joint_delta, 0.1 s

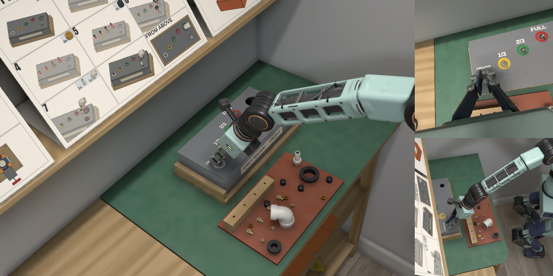R joints -36 29 -6 90 -4 29 12, 613 337 921, 49 20 -85, 40 -92 1, 10. Torso joints 229. Base. Camera -160 704 1871, 64 -28 -71, -49 -87 -10

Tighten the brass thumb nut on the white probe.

R340549339445450579798490 B500500500
